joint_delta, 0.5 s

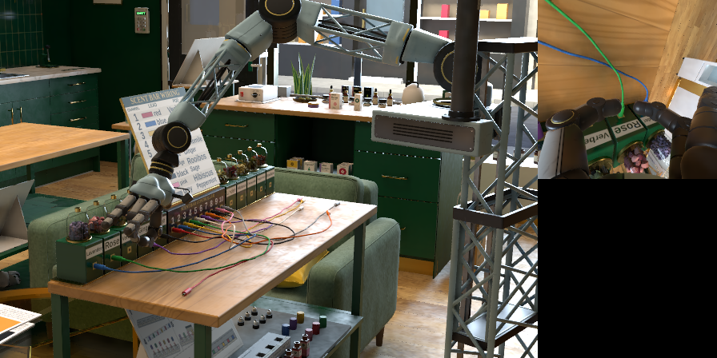R joints -24 73 40 84 -36 18 -44, 522 704 962, -9 49 -87, -34 80 49, 17, tips 0 -21 158, 30 122 159, 0 19 160, -30 123 159. Torso joints 752. Base. Camera -1015 1937 1569, 65 -73 -22, -74 -67 2

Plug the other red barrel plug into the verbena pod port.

R499509554492442616359500t500500500i500504496m500499500r500503497 B500500500
